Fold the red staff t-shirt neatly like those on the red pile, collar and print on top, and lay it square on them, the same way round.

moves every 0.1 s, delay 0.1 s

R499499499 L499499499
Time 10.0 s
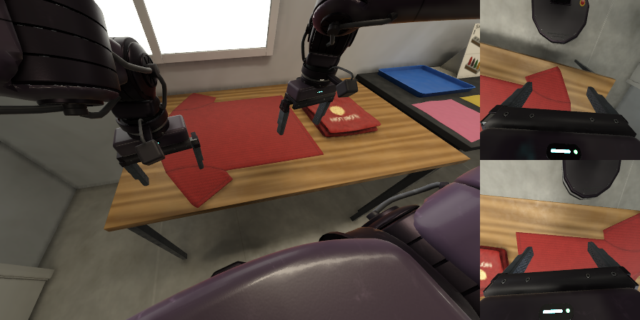C550 R544577336500600500407500463110e595499280 L465579298500600500407500463110e430484227 E478550

B498496498
B494487493
L502500498 B489476487
R505500498 B483464481
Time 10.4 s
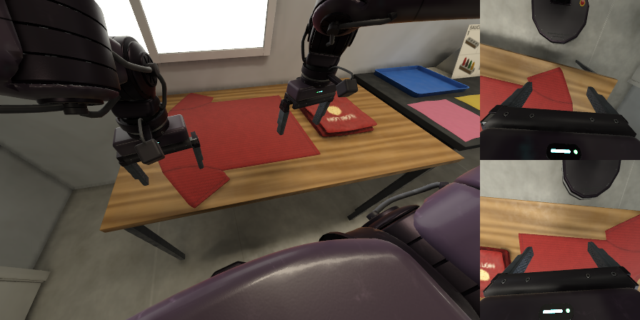C550 R544577336501600500407500463110e595499280 L466579298501600500407500463110e431484227 E478550

B479455476
R505500499 B476450473
B475448472
B475449473
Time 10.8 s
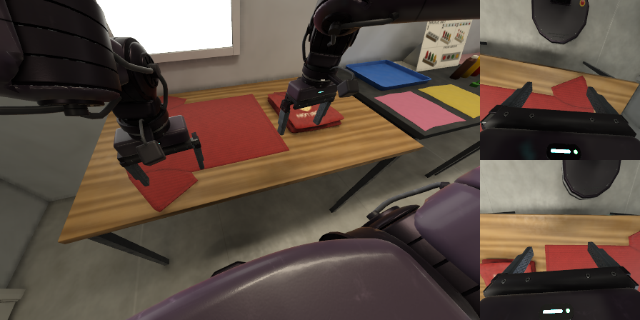C550 R544577336500600500407500463110e591499280 L465579297500600500407500463110e427484226 E478550

B477453474
B480459478
B485468483
B490479489
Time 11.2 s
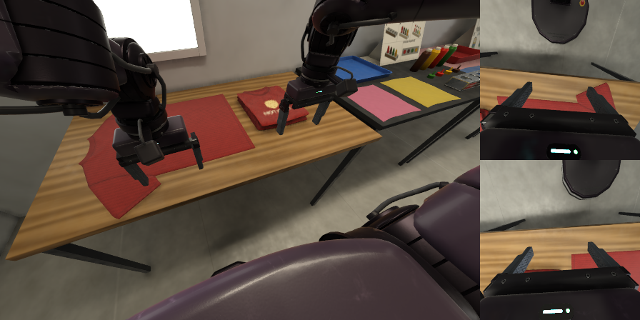C550 R543577336499600500407499463110e591499281 L464579298499600500407499463110e427484227 E478550

B496491495
hold
hold
hold
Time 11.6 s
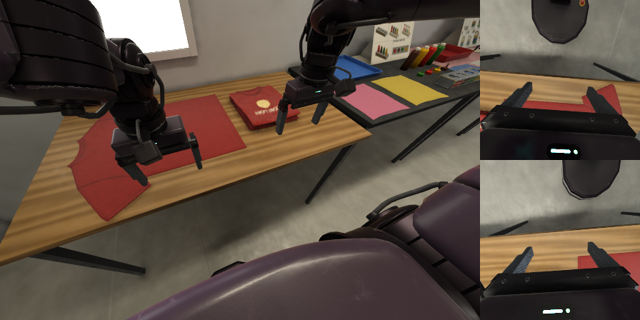C550 R543577336500600500407500463110e594499280 L464579298500600500407500463110e430484227 E478550

hold
hold
hold
hold
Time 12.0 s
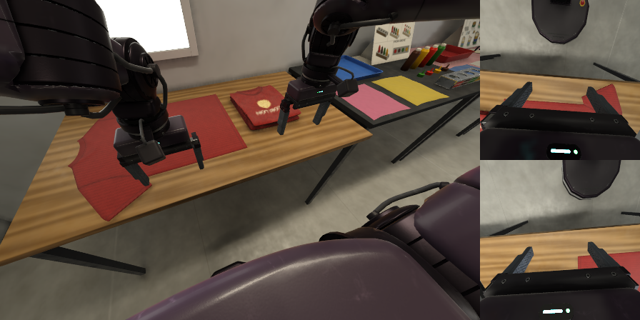C550 R544577336500600500407500463110e594499280 L465579298500600500407500463110e430484227 E478550

hold
hold
R502499499
R504499500500500502500
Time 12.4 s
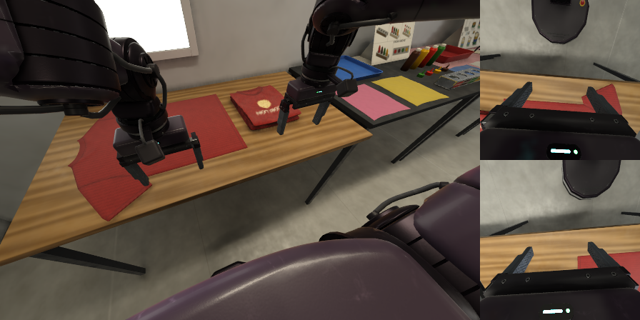C550 R544577336500600500407500463110e595499280 L465579298500600500407500463110e431484227 E478550

R505498501500501503500
R508498501500501504500
R510498502500501505500e510505494
R512498503500501506500e511506493
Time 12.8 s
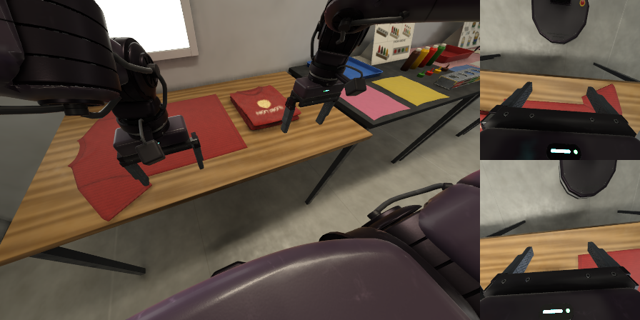C550 R547577337494600499407495464110e598501279 L465579298500600500407500463110e430484227 E478550

R513499503500501507500e514510493
R514501502500501509500e517514493
R515502502500500510500e519516492
R515503503500499511500e519518493
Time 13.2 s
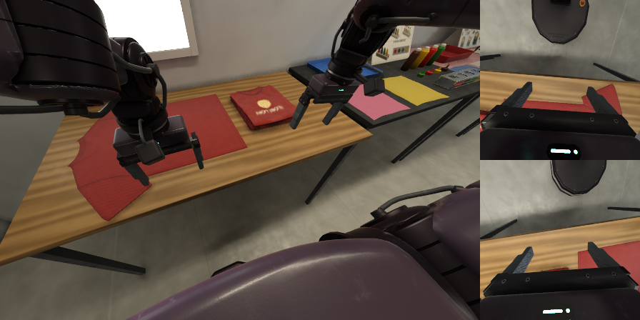C550 R553577339482598499408483465110e605506275 L465579298500600500407500463110e430484227 E478550

R513506503500499512500e519522494
R511509502500498513500e519525494
R509512501500497514500e519528496
R505514501501496515500
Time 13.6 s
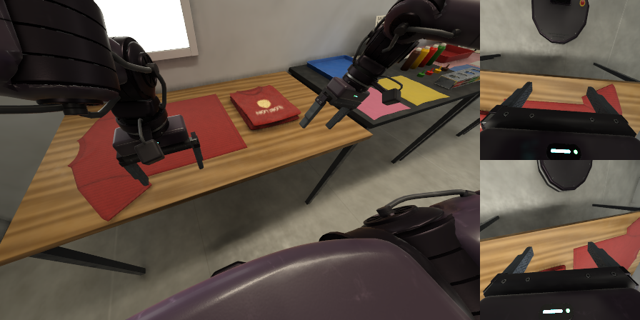C550 R559580341462593498414465462110e614516271 L465579298500600500407500463110e430484227 E478550

R500517501501494516500
R494519500501492516500e513535505
R488521500502491516500e510538509
R481522500502490517500e507539512
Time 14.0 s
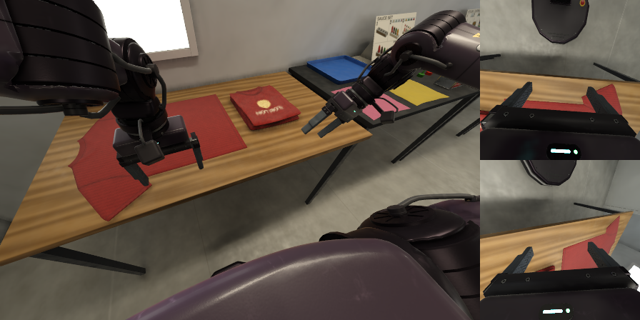C550 R558589342441580494430445454110e621531271 L465579298500600500407500463110e430484227 E478550

R475521500503488517500e503538516
R468520499504486516500e499537521
R463519497505485515500e494535524
R458518496505484514500e490532527
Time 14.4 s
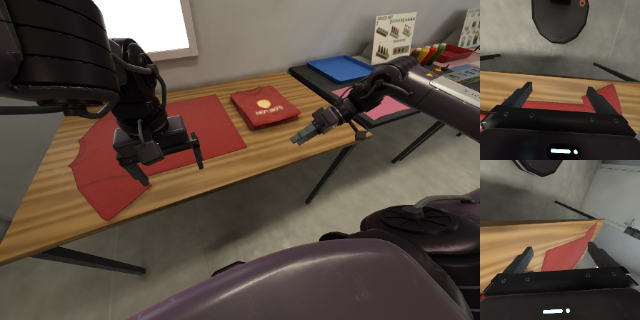C550 R546598342424563484457433439110e622548278 L465579298500600500407500463110e430484227 E478550

R454515495506483513500e485527530
R451513492507481512500e480522533
R451510490509481511500e478516533
R453510489509480509500e473509535
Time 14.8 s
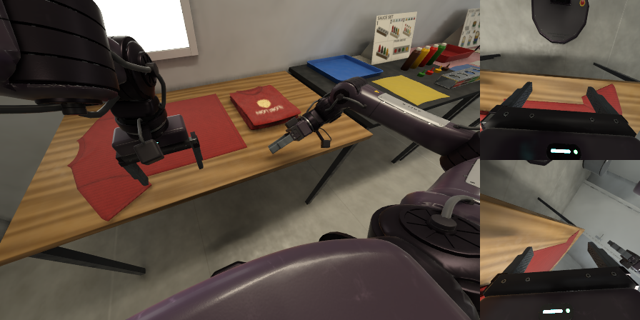C550 R525605340420550467490434425110e616559291 L465579298500600500407500463110e430484227 E478550

R456509487510480507500e472502534 L500500498
R458507488511480506500e469497532
R463507487512480504500e468490530
R469507489513480502500e466484528
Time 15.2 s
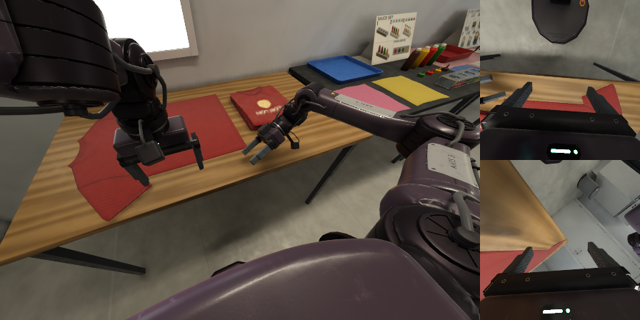C550 R506610335428548450522448418110e604561306 L465579297500600500407500463110e430484227 E478550

R475507491514480500500e465479526
R481506494514481499500e466476522
R488505499514482498500e467473518
R493505503515483497500e467470513
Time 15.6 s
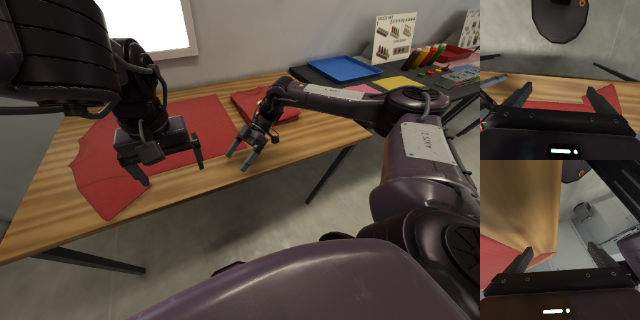C550 R496613332444559441548465419110e589552316 L465579297500600500407500463110e431484227 E478550

R498504507515485495500e469469509
R502501512515487494500e470468505
R506498516515488493500e472466501
R509496521515490491500e471467499
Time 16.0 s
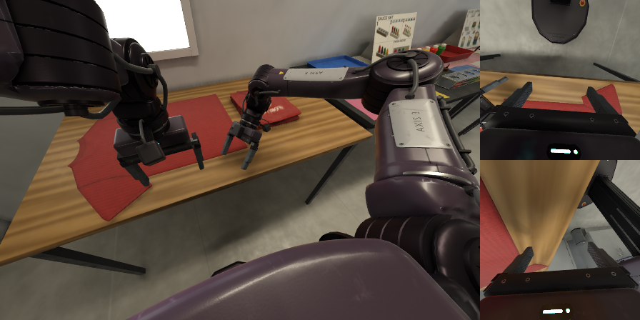C550 R496614337463575446564479426110e576539320 L465579297500600500407500463110e431484227 E478550

R510496528515496488500e471471497
R508496534516504485500e471475496
R505494537516510484500e472480496
R504491536516512485500e474484496
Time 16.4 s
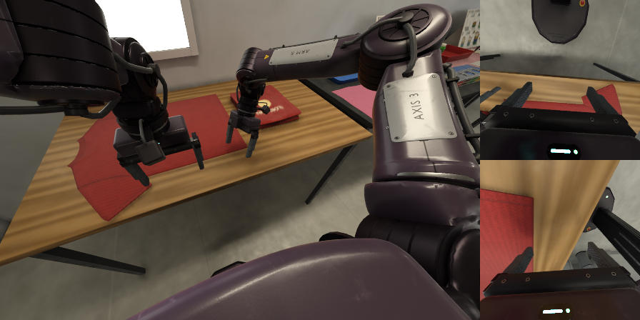C550 R500612351480592465561484422110e565525319 L465579297500600500407500463110e431484227 E478550

R504490533515511487500e477487496
R503488529514510490500e479489496
R503488524512509492500e482491496
R503488520510507494500e485493496
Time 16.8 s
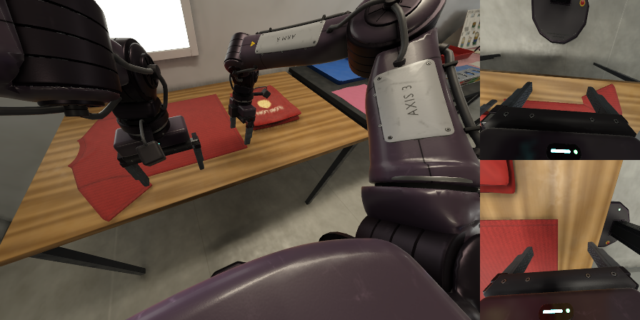C550 R502608366494599488545492411110e556518316 L465579297500600500407500463110e431484227 E478550

R502490515508506495500
R501492510506504497500
R501495505504502498500
hold
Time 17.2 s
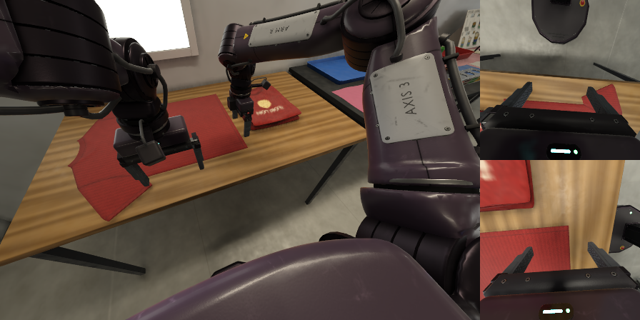C550 R503604372499600499537500407110e552515315 L465579297500600500407500463110e431484227 E478550

hold
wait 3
R500499497
hold
hold
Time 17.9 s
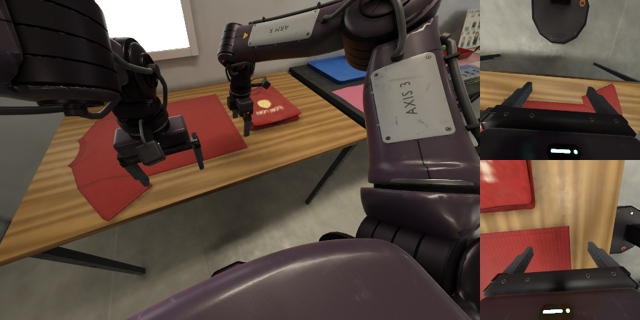C550 R503604372500600500537500407110e551515315 L465579297500600500407500463110e431484227 E478550

hold
R500501499500500500460 L490501499500496500460e492503504
R500503499500500500460 L480502499500491500460e484506505
R499505500500500500460e498508505 L475503499500489500460e480508504
R499505499e499510506 L474504499500489500460e479509505
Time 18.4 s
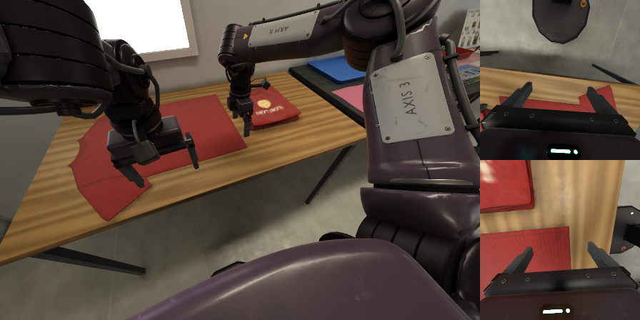C550 R503605372500600500537500407110e551516315 L461580297500600500410500456104e427485227 E478550

R500505499e499509505 L473505500500488500466e477511506
R500505500500500500460e498509505 L472506500500486501500e475514507
R500506500e497509505 L471508499500486501500e473516508
R500506500e498509505 L471509500500485500500e472518507
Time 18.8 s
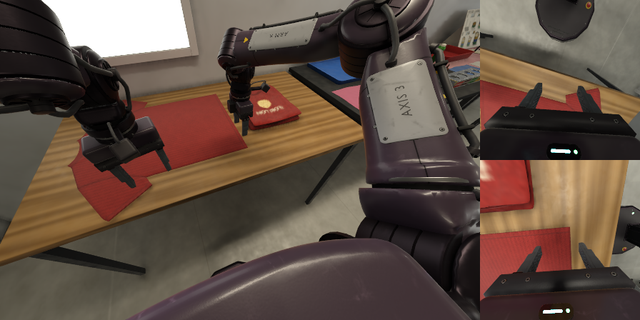C550 R503607372500600500537500407067e552519317 L449582298500600500420500440064e416490229 E478550

R500507499 L471510500500484500500e473520507
R500507499 L470512499500484501500e478518505
R500507500 L471513499500484501500
R500507500 L471514500500484501500
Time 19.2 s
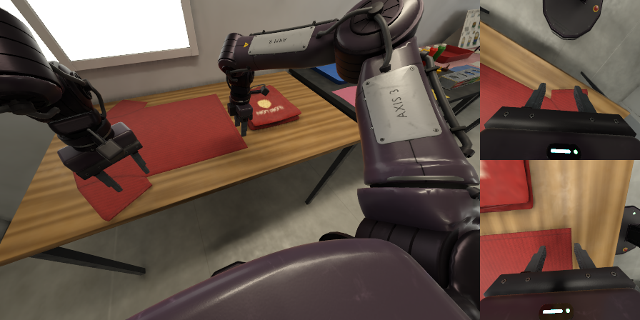C550 R503611373500600500537500407056e553522318 L436587298500600499437500423056e404498230 E478550

R500507500e498511505 L472515501501483500500
R500507500e498512505 L472516500501483500500e484516502
R501508500e497509504 L473517500500483501500e483520504
R500507500 L475518500500483500500
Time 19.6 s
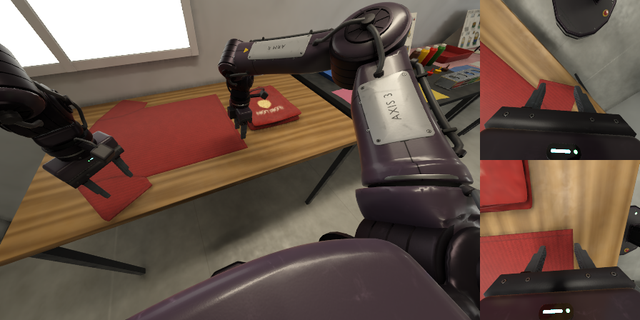C550 R502614373500600500537500407056e553525320 L423594298500600500459500409056e397504229 E478550

R500507500 L476518500500483500500
R501507500 L477517500500484501500
R501507500 L479517501500484501500
R501507500 L480518501501484500500e490516504
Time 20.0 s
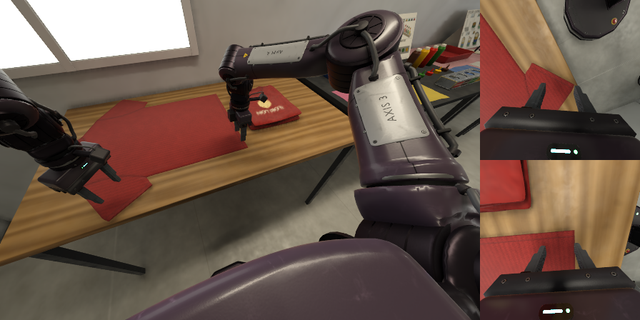C550 R502618374500600500537500407056e553527321 L412602299500600499484499401056e392511229 E478550

R500507500 L481519500501484500500e488520504
R500507500 L482519500500485500500e490518505
R501506500 L484520501500486500500e493515506
R501506500e497509503 L487521501500486501500e493517506
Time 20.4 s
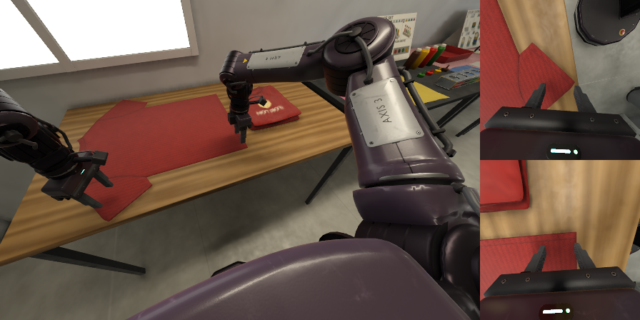C550 R502621374500600500537500407056e552529321 L403611300500600500509499400056e387518230 E478550

R501506499e498511503 L489521500500487501500e492520505
R501505499e497510503 L490520500500488500500
R501504500 L490519500501489500500
R500504500 L492516500501491501500e496513505
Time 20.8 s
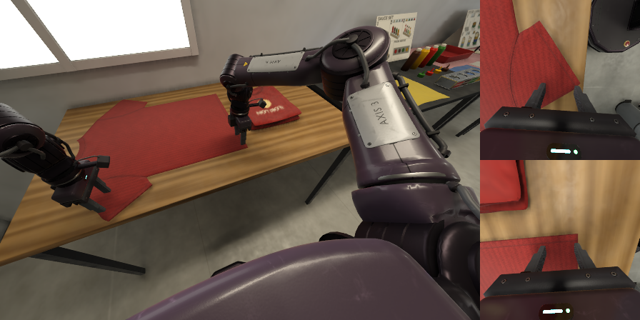C550 R502624374500600500537500407056e553532322 L397621300500600499529499404056e384526231 E478550

L496509500500495500500
hold
L501499499
hold
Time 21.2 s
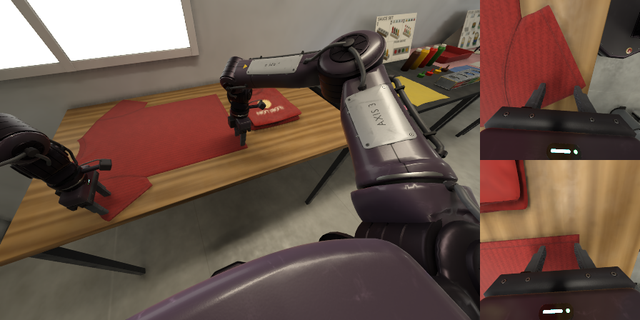C550 R502626375500600500537500407056e552533322 L395626300500600499537499407056e382530232 E478550

hold
hold
R502499499 L501498499
L502498499
hold
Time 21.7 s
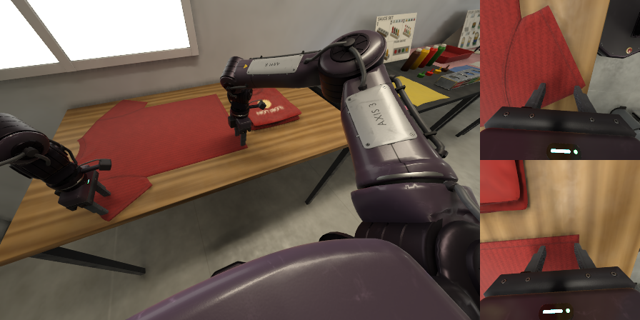C550 R502625375500600500537500407056e553533322 L395625300500600500537499407056e382529232 E478550

hold
hold
R501502499 L501502499
R501507499 L501506499
R501509499 L500509499
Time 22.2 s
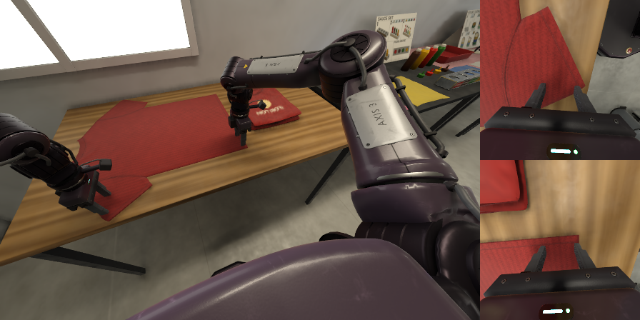C550 R502626375500600500537500407056e553533323 L395626300500600500537499407056e382530232 E478550

R501508499 L500508499
L501506499
R501499499 L501504499
R501499499 L501503499
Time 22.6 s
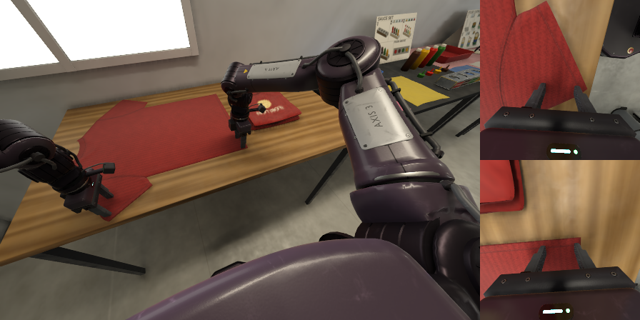C550 R503629375500600500537500407056e552535323 L395630300500600499537499407056e382531232 E478550

R500501499 L501502499
R500502500 L501502499500500500500
R501503500
R501503499
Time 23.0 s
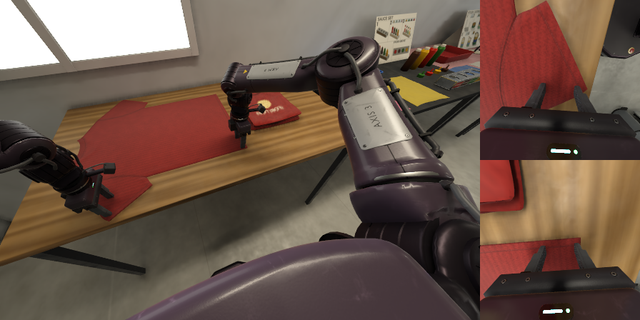C550 R502629375500600500537500407056e552535323 L395630300500600500537500407056e382531233 E478550

R501503499
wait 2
R501503499500501500490 L501501499500500500490
R501503499500501500490 L501502499500500500490
R501503499500500500490 L501502499500500500490
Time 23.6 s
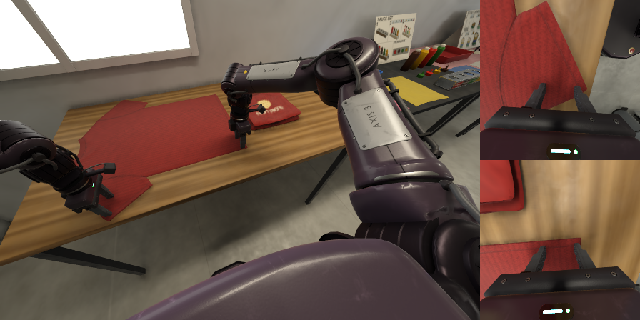C550 R502630375500600500537500407056e552535324 L395630301500600500537500407056e382531233 E478550

R501503499500500500490
R502503498499500500490 L501501499500500500490
R502503498499500500490 L501501499499500500490
R502503498500500499490 L500502499499500500490
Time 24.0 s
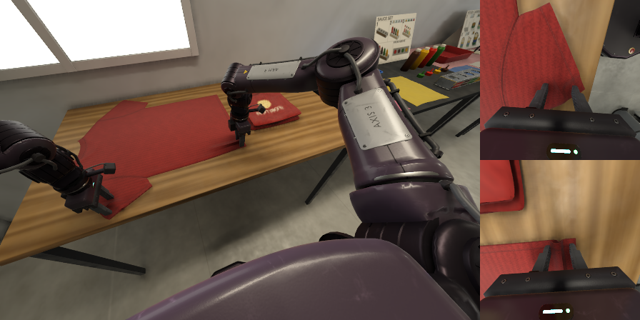C550 R502630375500600500537500407036e552535324 L395630301500600500537500407046e382531233 E478550

R502503498500500500490
R501503498499500500490 L501502498500500500490
R501503498499500500490 L501502498500500500490
R501503498500500500491 L500502499500500500490
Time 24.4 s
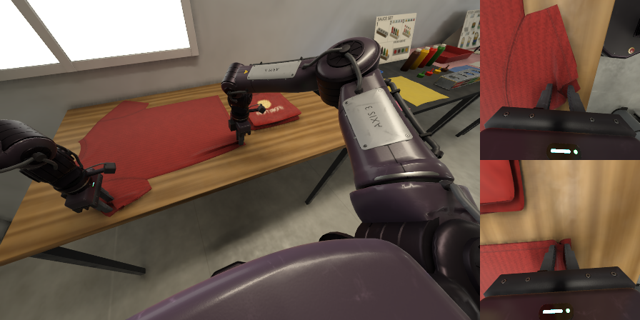C550 R502629375500600500537500407017e552535324 L395630301500600500537500407027e382531233 E478550

R502503498500500500493 L500502499500500500490
L501502498500500500491
L501502498499500500491
hold
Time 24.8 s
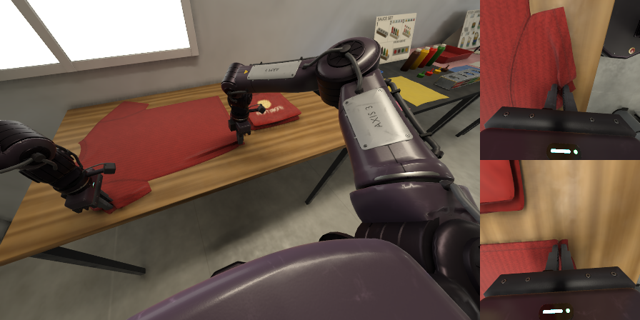C550 R502629375499600501537501407005e552535324 L395630301500600501537500407008e382531233 E478550

L500502498500499500495
hold
hold
hold
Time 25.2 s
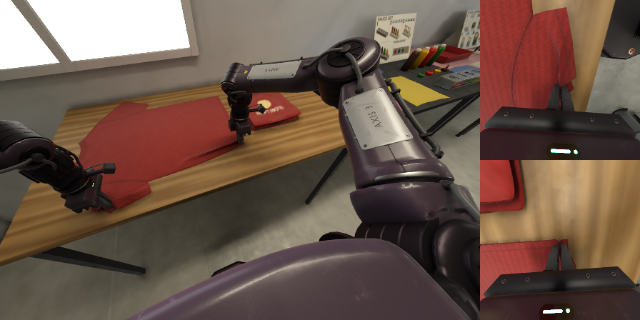C550 R502629375499600501537501407005e552535324 L395630301500600501537500407003e382531233 E478550

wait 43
R503499495 L501496495
R505494491 L503491492
R506491488 L504488491
R507491487 L505488489
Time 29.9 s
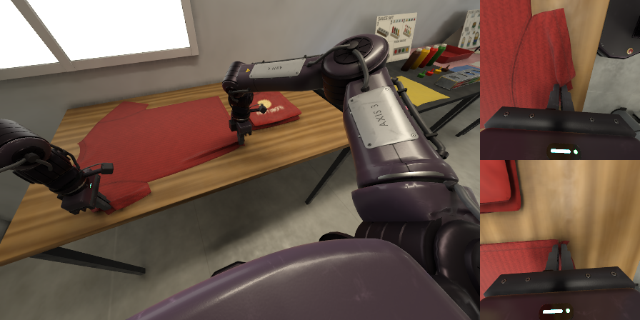C550 R503628373500600500537500407005e555534323 L396627298500600500537500407003e382531230 E478550

R507494485 L506490487
R507495485 L506492486499501500500
R507496484499500499500 L506493485
R508496482 L506493484
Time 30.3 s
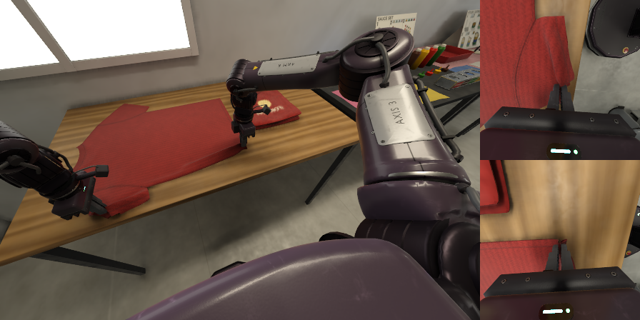C550 R506625367500600500537500407005e561532322 L398623293500600500537500407003e380530226 E478550

R508496481 L507493482
R508497480 L508494480
R509498479 L508494480
R509497480 L508495480
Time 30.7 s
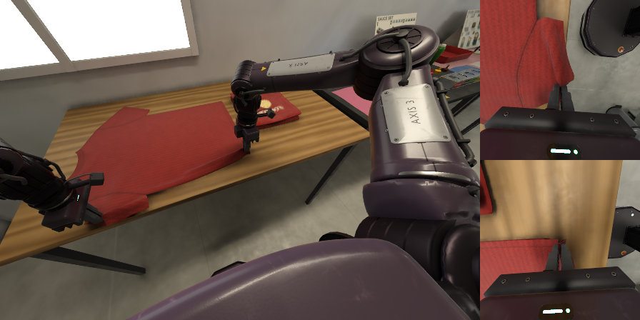C550 R509624358500600500537500407005e568531321 L401621285500600500537500407003e379531219 E478550

R509497479e512496495 L509496480
R509498479 L509496479e499501487
R509499479 L509496478
R508499479 L509497478499500500500
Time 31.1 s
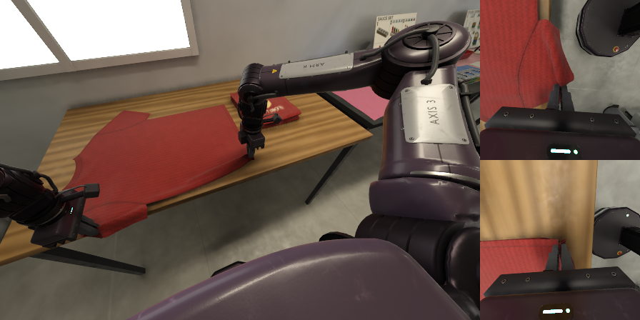C550 R513623350500600500537500407005e575529318 L404619276500600500537500407003e377532211 E478550

R508499480 L508498480
R508499482 L508499481
R507500483 L508499482
R506500484 L506499484
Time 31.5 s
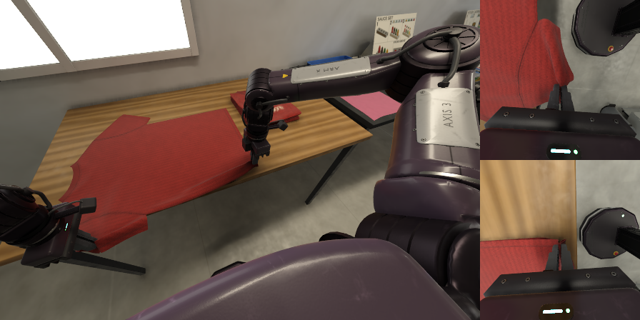C550 R516623341501600500537500407005e581530316 L408618268500600499537499407003e376536204 E478550

R503499490 L504499490
R501499497
hold
hold
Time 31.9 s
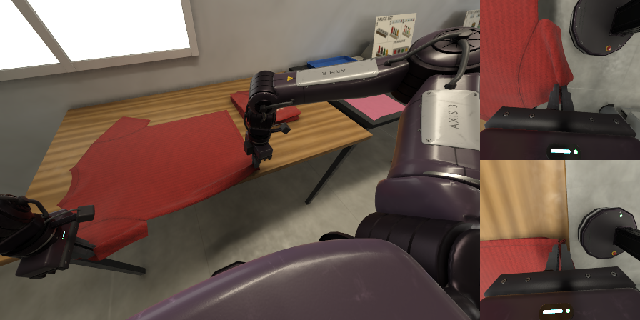C550 R517623338500600500537500407005e583530316 L409618265500600499537499407003e376538201 E478550

hold
hold
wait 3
R500499501499500500500 L499491502501500501500e502492502
R499497503 L498483506e503485502
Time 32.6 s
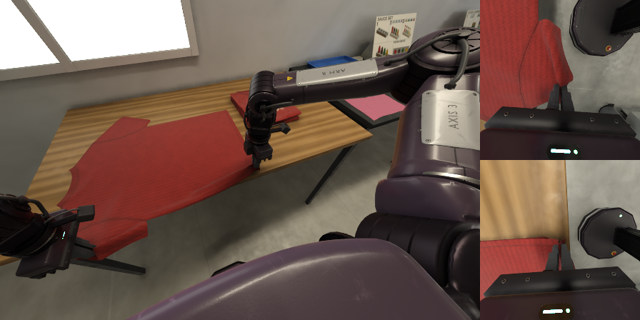C550 R517623338501600499537499407005e583530315 L409618265500600499537499407003e376538201 E478550

R500496503498499500500 L498479508e504481504
R500495502498499499500 L497478509e504481504
R499495502498500499500 L496477511e505481507
R499494502497500499500 L495476512500500500500e507480508
